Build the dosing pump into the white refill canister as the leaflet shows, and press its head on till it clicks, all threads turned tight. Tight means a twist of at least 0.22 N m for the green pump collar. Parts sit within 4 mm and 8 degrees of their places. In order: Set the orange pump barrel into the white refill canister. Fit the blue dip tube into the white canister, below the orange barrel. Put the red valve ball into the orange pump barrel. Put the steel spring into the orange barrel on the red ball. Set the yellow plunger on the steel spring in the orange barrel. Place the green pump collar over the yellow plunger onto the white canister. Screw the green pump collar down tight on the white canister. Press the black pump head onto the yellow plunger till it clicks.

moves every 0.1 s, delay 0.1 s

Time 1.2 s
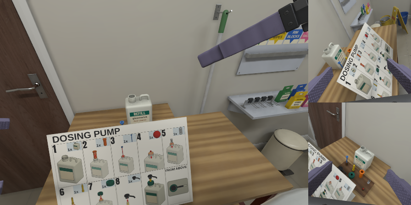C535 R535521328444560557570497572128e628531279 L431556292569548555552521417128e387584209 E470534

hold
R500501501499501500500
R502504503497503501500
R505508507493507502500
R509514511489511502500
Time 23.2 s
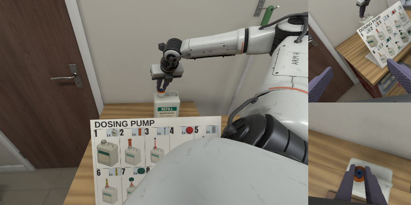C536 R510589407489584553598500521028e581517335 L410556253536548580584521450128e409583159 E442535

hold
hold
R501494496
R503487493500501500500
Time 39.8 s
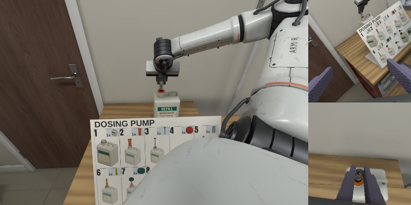C536 R510580407502573568600500496018e574506335 L410555253536548580584521450128e409583160 E442535

R501507500
R501509500
R500513500
R500515500e496505505
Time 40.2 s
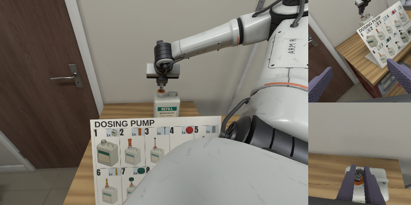C536 R510583407502573569600500496018e575507336 L410555253536548580584521450128e409583160 E442535

R500513500
R500509500
hold
hold
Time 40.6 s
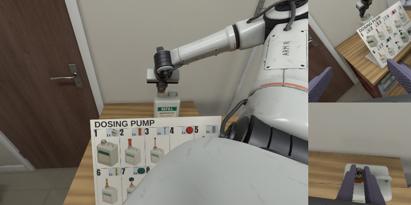C536 R510588407502573569600500496018e574510337 L410555253536548580584521450128e409583160 E442535

R500500500
hold
R500500500500500500510
R500500500500500500509
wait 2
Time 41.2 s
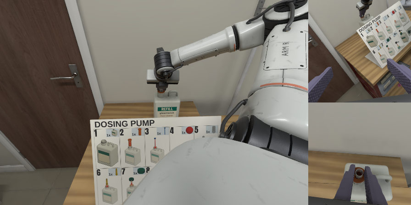C536 R510589407502573569600500496028e574510337 L410555253536548580584521450128e409583160 E442535

hold
hold
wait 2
R500495495
R500490487
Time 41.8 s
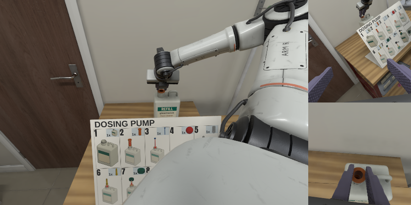C536 R510589407502573569600500496027e574510337 L410555253536548580584521450128e409583160 E442535

R502491474496498499500
R505498463491495499509
R508514458487493499500
R510531457485492499500e510492487
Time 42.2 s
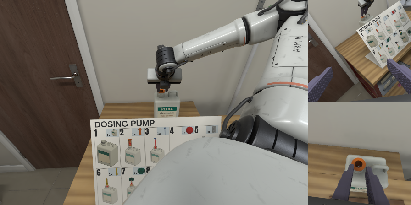C536 R511586396500577564600499500027e577504332 L410556253536548580584521450128e409583160 E442535

R511542461484492499500e506498493
R510546467483492498500e503504501
R508545475485492499500
R505541484489494499500
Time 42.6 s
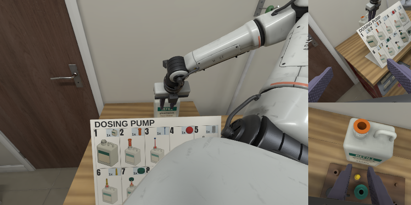C536 R516605378495591542599499514036e580505330 L410556253536548580584521450128e409583160 E442535

R502531492494497499500
R501520497497499500500
R501509499
hold
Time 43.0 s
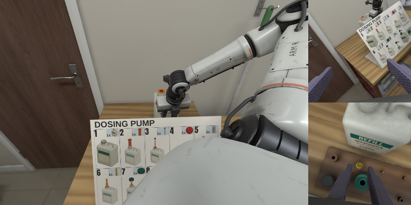C536 R517616375494594534598500519036e579509333 L410556253536548580584521450128e409583159 E442535

hold
hold
R499505502
R498510504
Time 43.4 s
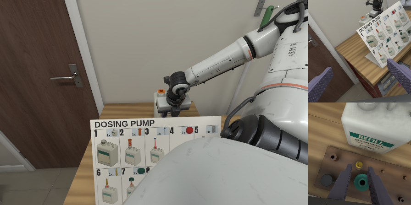C536 R517617375493594534598500518036e579509333 L410556253536548580584521450128e409583160 E442535

R498517506
R499519508
R499517506
R499512504
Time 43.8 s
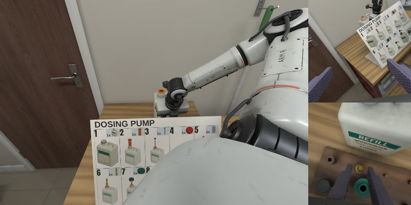C536 R516625378494594533598500518036e578516338 L410556253536548580584521450128e409583159 E442535

R499506502
hold
hold
R500500500500500500474
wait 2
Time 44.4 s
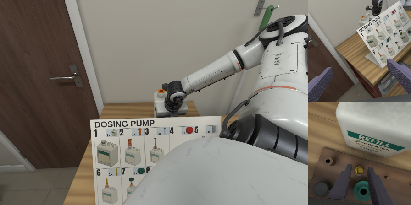C536 R516627378494594533598500518036e578518338 L410556253536548580584521450128e409583159 E442535

hold
hold
hold
R500500499500500500496
R500500499500500500505
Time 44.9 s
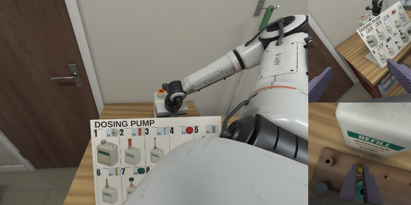C536 R516627378494594533598500518014e578518338 L410556253536548580584521450128e409583159 E442535

hold
hold
R500492500
R500484500
R500473501
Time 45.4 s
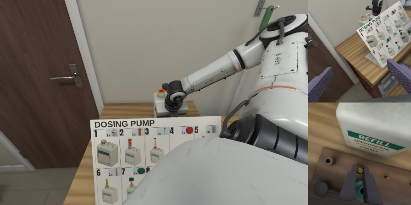C536 R516625378494594534598500518014e578515337 L410556253536548580584521450128e409583159 E442535

R500464501
R499455503
R498450505500499500500
R498449508
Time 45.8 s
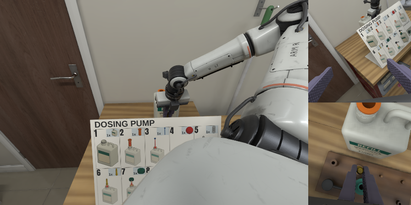C536 R516610379493594534598500518014e580508332 L410556253536548580584521450128e409583159 E442535

R498449511
R497450514
R496451517
R494453521500499500500
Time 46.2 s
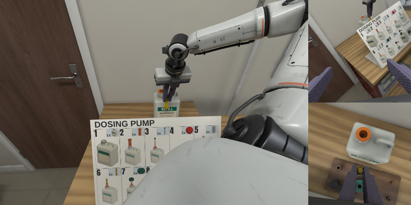C536 R515588384493594534598500519014e582502326 L410556253536548580584521450128e409583160 E442535

R493457526
R492468534
R491482539
R492504532
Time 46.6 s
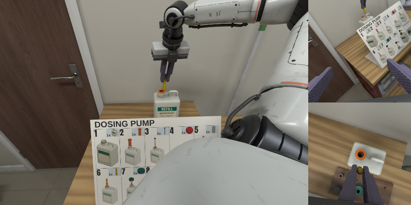C536 R512569395493594533598500520014e578501329 L410556253536548580584521450128e409583160 E442535

R495521521
R498523511
R500517504
R500509500
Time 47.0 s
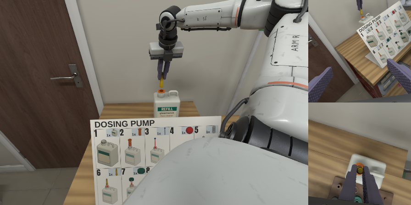C536 R510576405493594533598500520014e573506336 L410556253536548580584521450128e409583159 E442535

hold
hold
R501502500499500499500
R501504500
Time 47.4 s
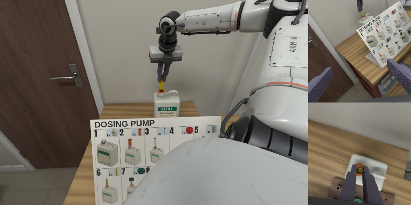C536 R510577405493594534598500520014e573506336 L410556253536548580584521450128e409583159 E442535

R500507500499500500500
R500510500
R500514500
R500517500
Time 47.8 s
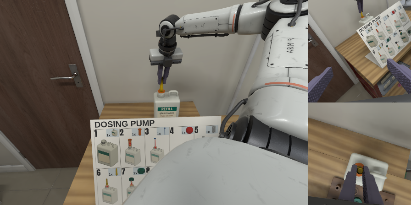C536 R510580405493594532598500520014e573507337 L410556253536548580584521450128e409583160 E442535

R500515500
R500510500
R500505500
hold
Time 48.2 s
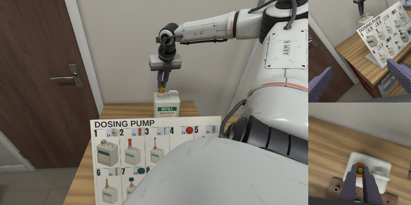C536 R510586405493594532598500520014e573509338 L410556253536548580584521450128e409583159 E442535

hold
hold
R500500500500500500512
hold
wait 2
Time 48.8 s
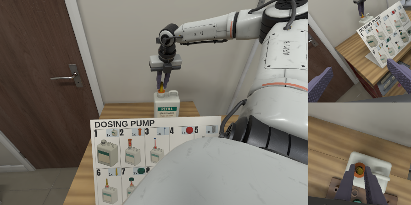C536 R510586405493594532598500520026e573509338 L410556253536548580584521450128e409583160 E442535

hold
hold
R501492497
R502484494500499500500
R503474487499496499500
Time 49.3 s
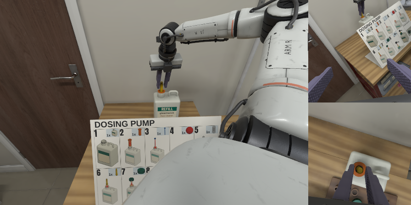C536 R511583404493594532598500521026e574508336 L410556253536548580584521450128e409583159 E442535

R505470480498493498500
R508480472497488497500
R510497466496484497540
R511510468496482496540
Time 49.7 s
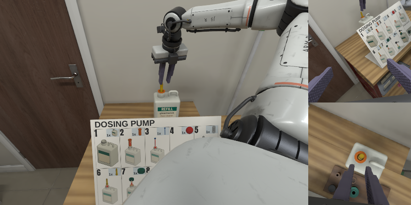C536 R514575392492596528593497537026e580504330 L410556253536548580584521450128e409583160 E442535

R510518472496481496540
R508523475496481496534
R507526478495482496500
R507527481495482495500
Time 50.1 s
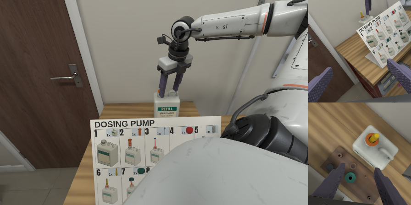C536 R517583382490597521580495559068e585506327 L410556253536548580584521450128e409583160 E442535

R506528483496482495500
R506528484496482496500
R506528485496482496500
R505530486496482496500
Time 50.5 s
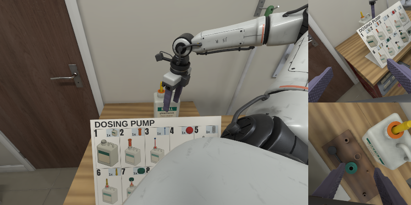C536 R520597374493599511558495581068e586510328 L410556253536548580584521450128e409583160 E442535

R505532487496482496500
R505533488496482496500
R505534489496482496500
R504535491496484496500
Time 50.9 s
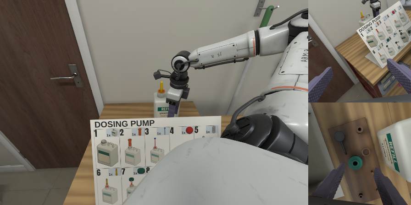C536 R522609369496600505536497593068e585513331 L410556253536548580584521450128e409583160 E442535

R502533493497486497500
R502526496498491498500
R501518499
R500509500
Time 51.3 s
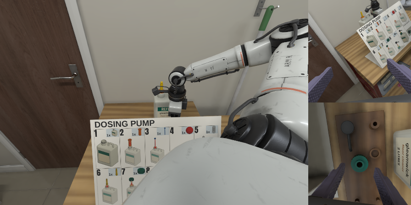C536 R523622366500600500519500598068e582519336 L410556253536548580584521450128e409583159 E442535

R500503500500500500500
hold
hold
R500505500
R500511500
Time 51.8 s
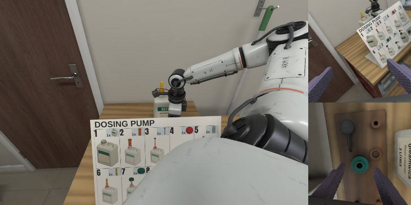C536 R523624367500600500519500598068e582521337 L410556253536548580584521450128e409583159 E442535

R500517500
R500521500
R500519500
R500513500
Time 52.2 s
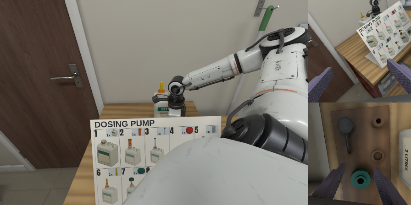C536 R523633366500600500519500598068e580525339 L410556253536548580584521450128e409583159 E442535

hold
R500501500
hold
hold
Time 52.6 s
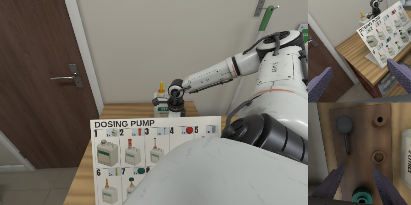C536 R523634366500600500519500598068e580526340 L410556253536548580584521450128e409583160 E442535

hold
R500493500
R503486500
R514483501
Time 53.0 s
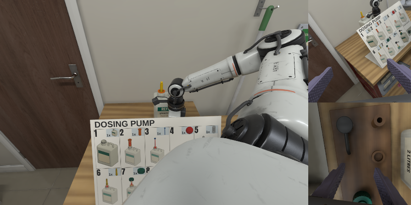C536 R523632366500600500519500598068e580525339 L410556253536548580584521450128e409583159 E442535

R526484501
R533486502
R533489502
R526493501
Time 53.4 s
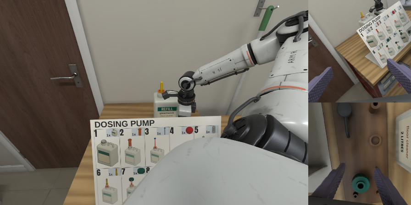C536 R536625367500600500519500598068e584512331 L410556253536548580584521450128e409583160 E442535

R517496501
R508498501
hold
hold
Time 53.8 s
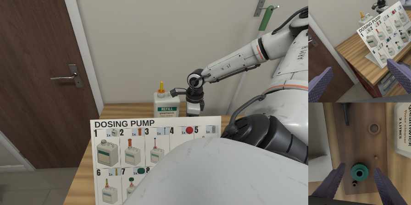C536 R541624367500600500519500598068e585510329 L410556253536548580584521450128e409583159 E442535

hold
R507502499
R514505499
R514514499
R509522500
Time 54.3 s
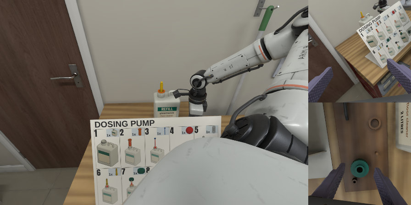C536 R545627367500600500519500598068e586510328 L410556253536548580584521450128e409583160 E442535

R505523500
R502517500
R500508499
R500502500
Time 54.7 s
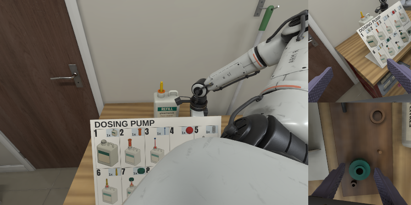C536 R547634367500600500519500598068e585513331 L410556253536548580584521450128e409583159 E442535

hold
hold
R500500500500500500476
hold
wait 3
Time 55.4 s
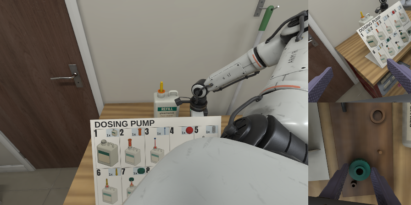C536 R547634367500600500519500598049e585513331 L410556253536548580584521450128e409583160 E442535

hold
R500500500500500500494
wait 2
R500492500
R499482500500499500500
R498470502500494500500
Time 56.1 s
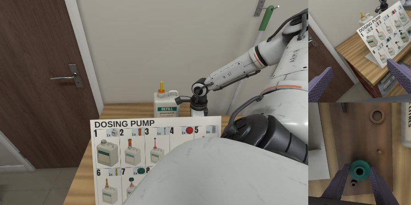C536 R547632367500600500519500598048e585512330 L410556253536548580584521450128e409583159 E442535

R496460504500489500500
R494455507500485500500
R491454509500482500500
R489456511499481500500
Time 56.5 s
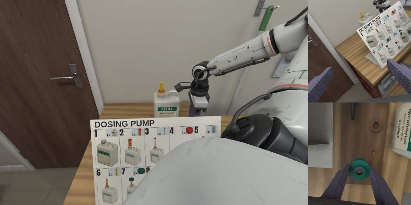C536 R544612370500600501497499600048e588505323 L410556253536548580584521450128e409583160 E442535

R488459513499481500500e504503498
R487462513500481500500
R487464513500481500500
R486466514500481500500
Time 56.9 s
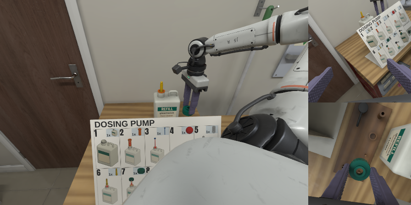C536 R539596375500600500472500596048e589506323 L410555253536548580584521450128e409583159 E442535

R485467516500481500500
R484468516500481500500
R484469517500481500500
R482470519500481500500
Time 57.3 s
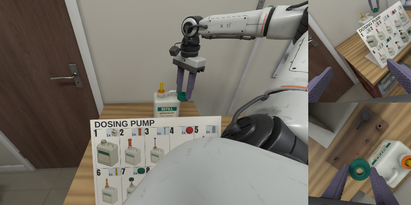C536 R532582382500600500445500584048e586509327 L410555253536548580584521450128e409583160 E442535

R480471521500481500500
R479472523500481500500
R477474525501481500500e468491516
R474480526501482501500e461479512
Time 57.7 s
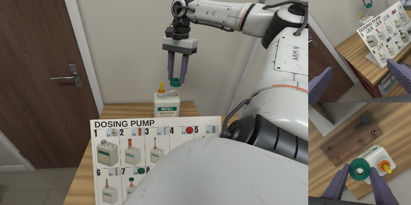C536 R523568392500600499421501561048e573511338 L410555253536548580584521450128e409583159 E442535

R471485528501483501500e454475509
R472498527501484501500
R476513523501486500500
R486520515501491500500
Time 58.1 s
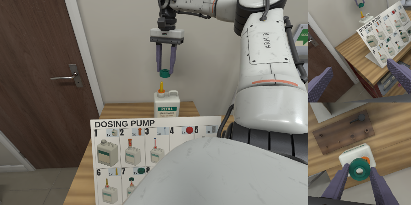C536 R512565402500600499410501543048e558504342 L410556253536548580584521450128e409583160 E442535

R494518506
R499511501
hold
R500501500
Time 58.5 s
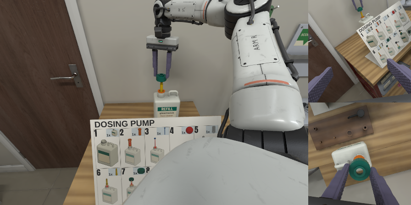C536 R510572405500600500408500538048e554506344 L410555253536548580584521450128e409583160 E442535

hold
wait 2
R501502500
R502504500
R502508500
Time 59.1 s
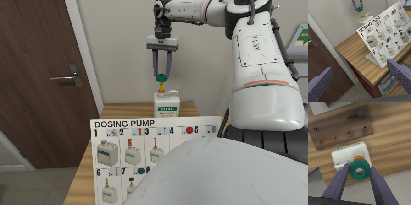C536 R510572405500600500408500538048e554507344 L410555253536548580584521450128e409583160 E442535

R501512500
R500513500
R500511500
R500506500
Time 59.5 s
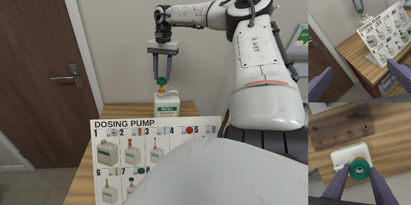C536 R510577405500600500408500538048e555509345 L410555253536548580584521450128e409583159 E442535

R500502500
hold
hold
R500503500501500501500
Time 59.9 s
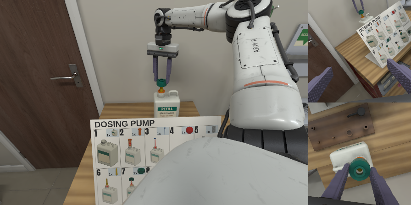C536 R510578405500600500408500538048e555509345 L410555253536548580584521450128e409583160 E442535

R500507500
R500508500
R500508500
R499510500
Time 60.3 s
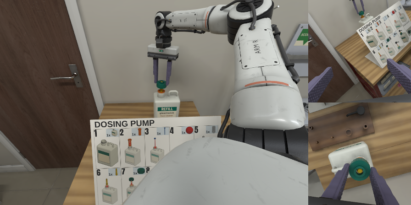C536 R510582405499600501408499538048e557510345 L410555253536548580584521450128e409583160 E442535

R499512501
R499513501
R499512500
R500510500
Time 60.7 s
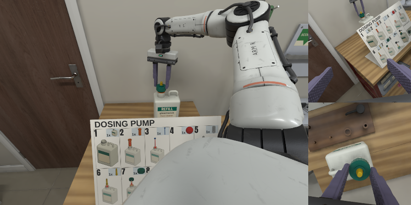C536 R510586405500600501408499538048e556511346 L410555253536548580584521450128e409583159 E442535

R500509500
hold
hold
hold
